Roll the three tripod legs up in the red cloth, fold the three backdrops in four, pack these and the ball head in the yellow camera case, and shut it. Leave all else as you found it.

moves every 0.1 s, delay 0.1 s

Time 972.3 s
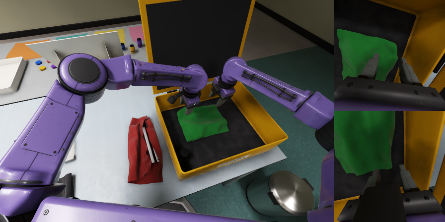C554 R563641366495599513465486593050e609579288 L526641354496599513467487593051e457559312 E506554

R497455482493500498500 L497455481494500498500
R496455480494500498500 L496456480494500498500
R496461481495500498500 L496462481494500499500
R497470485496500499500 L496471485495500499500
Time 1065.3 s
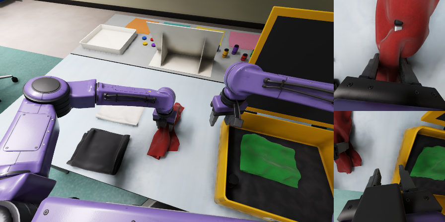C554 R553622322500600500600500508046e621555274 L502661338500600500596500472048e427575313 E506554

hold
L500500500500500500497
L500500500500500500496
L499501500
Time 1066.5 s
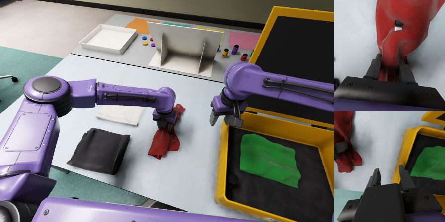C554 R553622322500600500600500508046e621555274 L502660337500600500596500472039e427575313 E506554

L501501500500499500500
L502501500500497500500
L505501500500495500500
L507500500500492500500e506502501
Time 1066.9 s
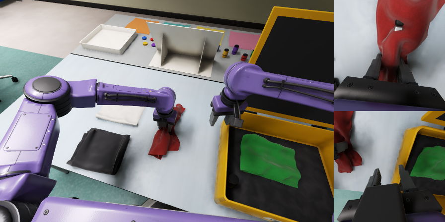C554 R553622322500600500600500508046e621555274 L502661337500600500597500474039e428575313 E506554

Re500502501 L510500500500489500500e509502503
L511500501500486500500e510501502
L512501500500485500500
L512500500500484501500
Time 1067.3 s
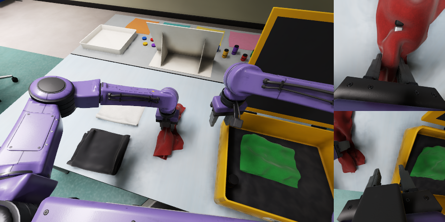C554 R553622322500600500600500508046e621556274 L505660338500600500599500486038e430575314 E506554

L512500500500484501500
L511500501500484501500
L510500501500485500500
L509500501500485500500
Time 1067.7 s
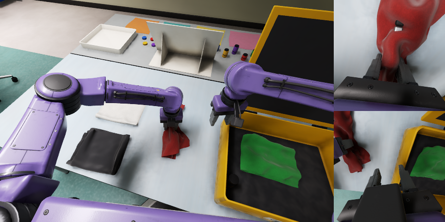C554 R553621322500600500600500508046e621556274 L508660338499600500600501502039e434574315 E506554

L508500501500485500500e507500501
L508500501500484500500
L507500501500484500500
L507500501500484500500
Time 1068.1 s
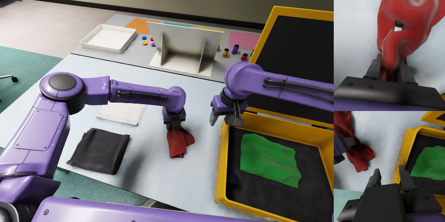C554 R553621322500600500600500508046e621556274 L512660338499600499598501521039e437573315 E506554

L507500501501485500500
L507500501501485500500
L506500501500485500500
L506500501500485500500
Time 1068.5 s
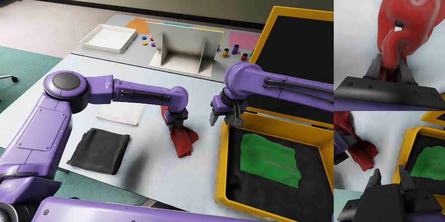C554 R553621322500600500600500508046e621556274 L514660338500600500593500538039e440572315 E506554

L505500501500485500500e505499500
L505500501500485500500e505500500
L504500501500484500500e504500500
L504501501500484500500e505499500
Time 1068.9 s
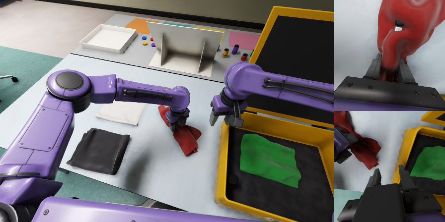C554 R553621322500600500600500508046e621556274 L515660339500600500585501553039e442572315 E506554

L503500501500484500500e505497500
L503501501500485500500
L503501501500485500500
L503501502500485500500
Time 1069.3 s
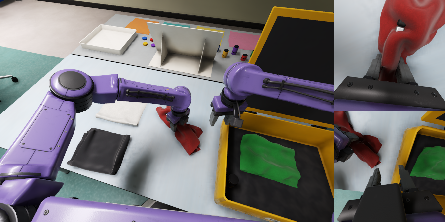C554 R553622322500600500600500508046e621556274 L516661339500600500574501567038e444571315 E506554

L503500502500484500500
L503500502500484500497
L503500502500485500508e505499500
L502501501500485500508
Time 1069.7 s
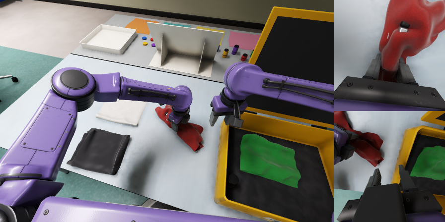C554 R553622322500600500600500508046e621556274 L517660340500600500561500579037e445570315 E506554

L502502501500485501497
L502501501500484500500
L501501501500484500500
L501501501500484500500
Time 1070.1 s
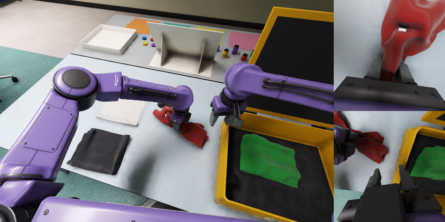C554 R553622322500600500600500508046e621556274 L518660340500600500547500589036e447569315 E506554

L501501502500486500500e503500500
L501501502500487500500
L501502501500490500500
L500501501500493500500
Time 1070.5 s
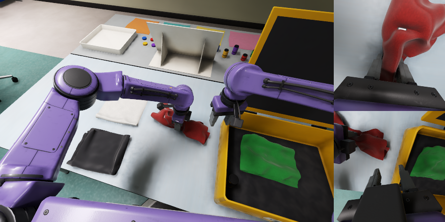C554 R553622322500600500600500508046e621556274 L518660340500600500532500595036e448568315 E506554

hold
hold
hold
hold
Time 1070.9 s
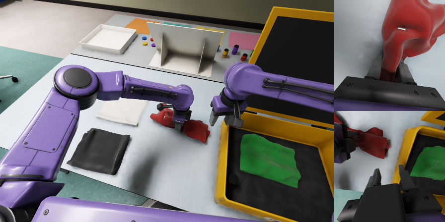C554 R553622322500600500600500508046e621556274 L519660341500600500527500596035e448568315 E506554

hold
hold
hold
hold
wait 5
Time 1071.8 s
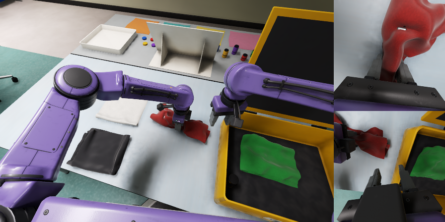C554 R553622322500600500600500508046e621556274 L519660341500600500527500596035e448568315 E506554

L500501500500500500497
L500501499500500500496
hold
hold
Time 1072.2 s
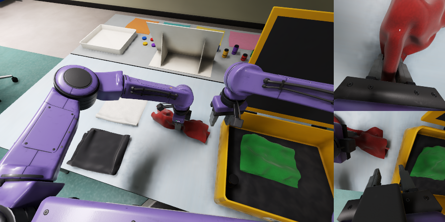C554 R553622322500600500600500508046e621556274 L519661341500600500527500596032e448568315 E506554

hold
hold
L500500500500500501497
L500500500500500501509
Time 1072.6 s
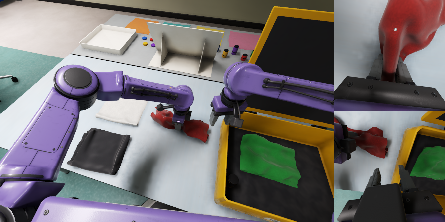C554 R553622322500600500600500508046e621556274 L519661340500600500527500596030e448568315 E506554

hold
hold
hold
hold
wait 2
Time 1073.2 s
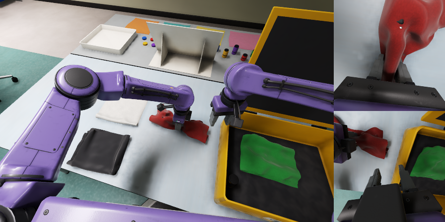C554 R553622322500600500600500508046e621556274 L519661340499600500527500596030e449568315 E506554

hold
hold
L500500500500500500540
hold
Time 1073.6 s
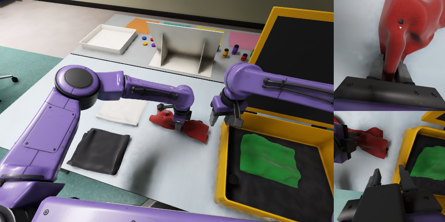C554 R553622322500600500600500508046e621556274 L519661340499600500527500596031e449568315 E506554

hold
hold
hold
hold
R500500501500499500500 L500497500
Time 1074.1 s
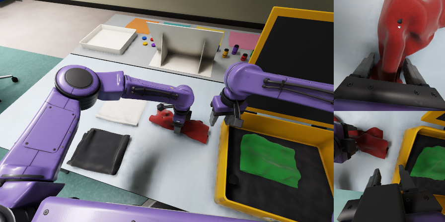C554 R553622322500600500600500508046e621556274 L519661340499600500527500596070e449568315 E506554

R499500501500497500500 L500494500
R499500503500493500500 L499487500500500499500
R498500504500488500500 L499481500
R498501506500484500500 L499475500
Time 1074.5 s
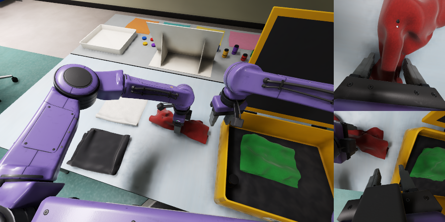C554 R553622322500600500599500511046e621556274 L519659340499600500527500596070e448567314 E506554

R497502508500481500500 L500472501e494488499
R497503509500480500500 L499472500
R497503510500479500500e497509507 L499474500
R497503510500479500500e497510507 L498477501
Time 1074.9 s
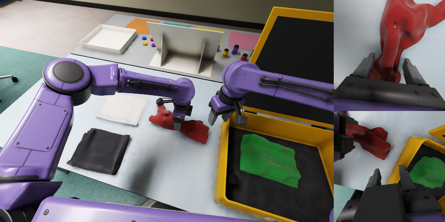C554 R552622325500600500595500530046e619557276 L518651341500600500527500596070e446563314 E506554

R497503511500479500500 L498479501500500499495
R498504512500480500500 L497482503
R497505512501480500500 L494483505500500500497
R497506513501479500500 L491484508
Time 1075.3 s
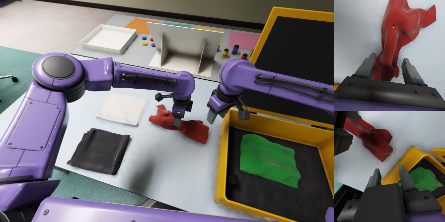C554 R551623328500600500586500551046e618560278 L518644341501600500527500596065e444559314 E506554

R497506513500479500500 L488485510500500500496
R498507514500479500500 L485486514500500500500
R498509514500479500500e493512509 L482487516500500500496
R498510516500479500500e493513509 L479488519
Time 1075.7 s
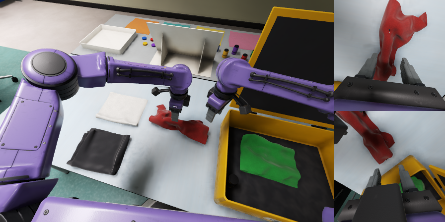C554 R550625332500600500571500570046e616562281 L514639344501600500527500596058e441556313 E506554

R498511516500480500500e494514508 L477489521500500500496
R497511517500480500500e492512509 L475490523
R498512517500480500500e493513508 L473492524500500500497
R498511517501481500500 L473494524
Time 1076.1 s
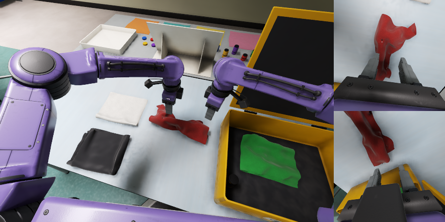C554 R550629337500600500553500585046e614566284 L507635350501600500527500596050e436556312 E506554

R498511515501483500500 L475496523e488506500
R498508512501487500500 L481499517
R499506508500491500500 L487499512
R500503504500495500500 L493500507
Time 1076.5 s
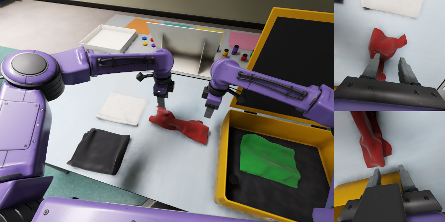C554 R549633343500600500535500594046e611570287 L499633358501600500527500596047e432557312 E506554

hold
R500500500 L499500501
hold
hold
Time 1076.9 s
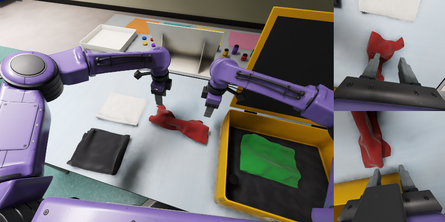C554 R549633344500600500531500595046e610571287 L497633360501600500527500596047e431557312 E506554

R500500500500498500500 L499500500500502500500
R499500500500496500500 L499500501500504500500
R499500500500491500500 L499500502500509500500
R498501501500487500500 L500500504500513500500
R498502501500482500500 L499501505500518500500
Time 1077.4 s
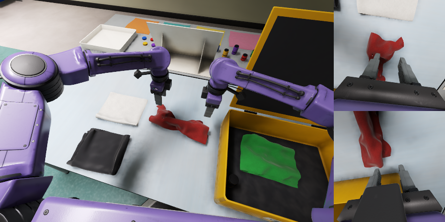C554 R549633344500600500525500597046e610571287 L497633360501600500533500594047e431558312 E506554

R498502502500479500500 L499502506500520500500
R498503502500477500500 L499504506500522500500
R497504502500477500497e499509502 L499504506500523500500
R497506501500476500500e499510502 L499505506500523500500
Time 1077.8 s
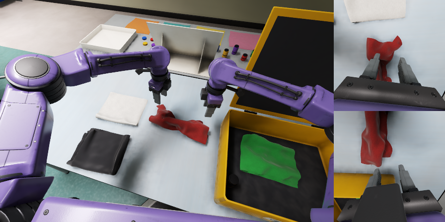C554 R548634344500600500502500600046e610572288 L497634362500600500553500585047e431560313 E506554

R497506501500476500500e498511501 L499506506500523500500e501508501
R497506501500476500500e498510501 L500507506500523500500e501513502
R497507501500477500500 L499507506500523500500
R497509501500477500500 L499509505500523500500
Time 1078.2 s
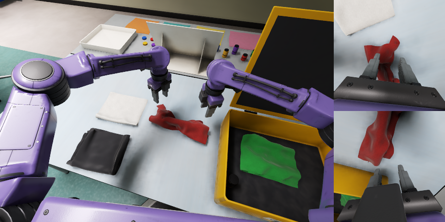C554 R547636345500600500475500597043e609575288 L497636364500600499573500568047e432563313 E506554

R497510502500477500500 L499509505500523500500
R496510501500476500500 L499510505501523500500
R496511501500476500500e497512501 L500510506501523500500
R496511501500476500500e497512501 L499511505500523500500
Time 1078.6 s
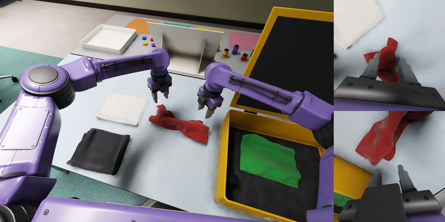C554 R546639345500600500451500587043e608578289 L496639366500600499589500546047e433567314 E506554

R496511501500477500500e496514501 L499511505500522500500
R497512501500477500500 L499512505500522500500
R497512501500477500500 L499512505500523500500e502514501
R497513501500477500500 L499513505501523500500
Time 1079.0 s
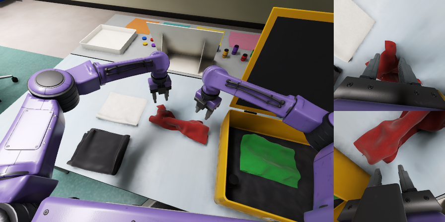C554 R545643346500600500430500571043e607582289 L496643367500600499597500523047e434571314 E506554

R496514501500476500497 L499514505501523500500
R495516502500476500500 L499516505501523500500
R495518502500476500500 L500518505500523500500
R495521501500477500500e495516500 L500521504500523500500
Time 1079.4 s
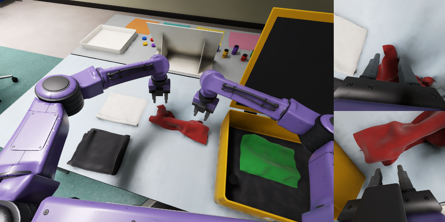C554 R544648346500600500413500550040e605586290 L496648369500600500600500496047e434575314 E506554

R496523501500478500500 L500523503500522500500
R497523500500484500500 L500523502500516500500
R498521500 L499520501
R500518500 L500517500
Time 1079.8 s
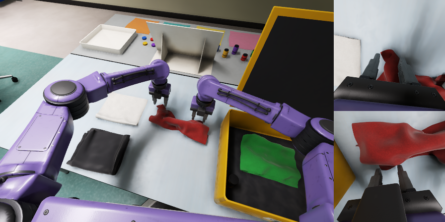C554 R542655346501600500404501529040e603590290 L496655370500600500597500474047e436579314 E506554

R500514500 L500514500
R500510500 L500510500
R500507500 L500507500
hold
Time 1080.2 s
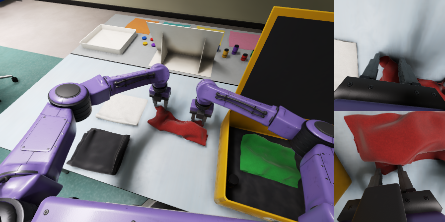C554 R542659346500600500404501528040e603592290 L496659370500600500596500473047e437582314 E506554

hold
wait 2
L500498500
L500495499500500500497
L498491499
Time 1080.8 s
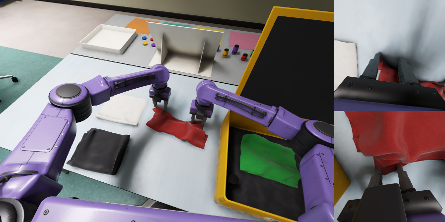C554 R542660347500600500404501528040e602592290 L496660370500600500596500473047e438582314 E506554

L497489497500500500497
L494491494e486497498
L491494492
L489498491
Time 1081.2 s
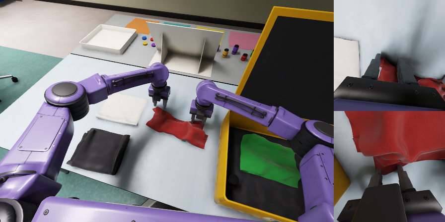C554 R542660347500600500404500528040e602592290 L495657369500600500596500473042e436581314 E506554

L490500491
L493505493
L496508495
L499510498
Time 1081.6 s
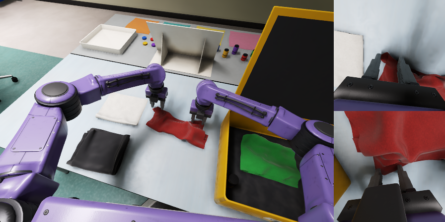C554 R542660347500600500404501528040e603592290 L492656367500600500596500473042e431580314 E506554

L500509499
hold
hold
hold
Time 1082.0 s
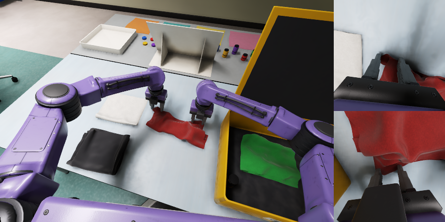C554 R542660347500600500404501528040e603592290 L491659366500600500596500473042e431581313 E506554

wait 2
L500501500
R500502500 L500502500
R500503500 L500503500
R500504499 L500504500
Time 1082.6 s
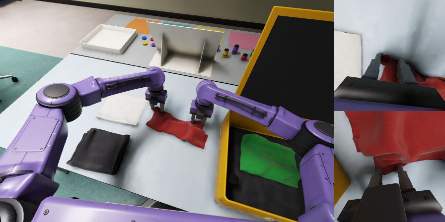C554 R542660347500600500404501528040e603592290 L491660366500600500596500473042e431581314 E506554

R500504499 L500504500500500499497
R499504500 L500504500
R500504500500500500495 L499504500501500500497
R500504500 L500504500
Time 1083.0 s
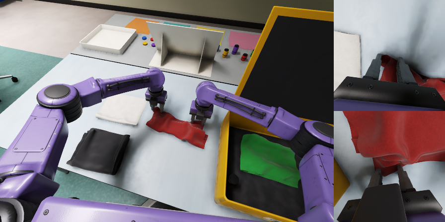C554 R542661347500600500404500528040e602593290 L492661366500600500596499473036e431582314 E506554

R500505500500500500497
R500504500
L499504500
hold
R500504500500500500497 L499504500499500500495
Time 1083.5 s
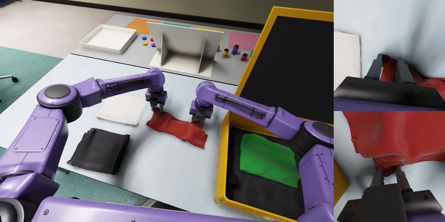C554 R542661347500600500404500528033e602593290 L492661367500600501596500473036e431582314 E506554

hold
R500503500
L499503501
R500503500500500500495 L499503501500500501495
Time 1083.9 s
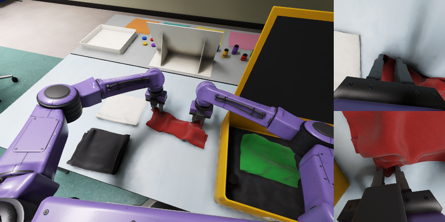C554 R542661347500600500404500528030e602593290 L492661367501600500596499473031e431582314 E506554

R500504500
hold
hold
R500503500499500500495 L499504500501501501495
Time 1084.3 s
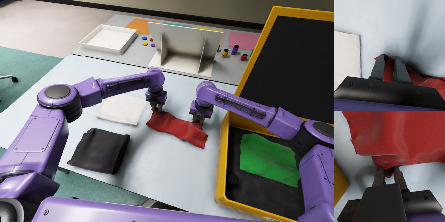C554 R542661347500600501404500528025e602593290 L492661367501600500596499473026e431582314 E506554

hold
L499503500
R500504500 L499503501500500500500
L499504501
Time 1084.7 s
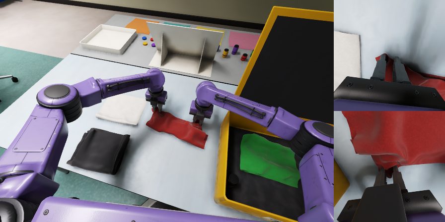C554 R542661347500600500404500528020e602593290 L492661366500600500596500472021e431582314 E506554

hold
R500503500
hold
hold
R500504500 L499503500500500501500
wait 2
R500503500 L499504501
hold
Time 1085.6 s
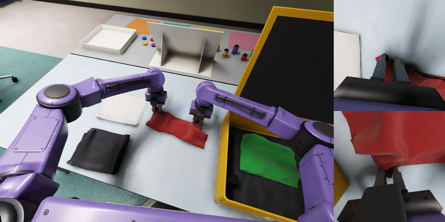C554 R542661347500600500404500528020e602593290 L492661366501600500596499473021e431582314 E506554

hold
hold
R500504500
L499503500
hold
L499504501
R500503500
hold
hold
hold
R500504500
hold
L499503500
hold
R500503500 L499504501
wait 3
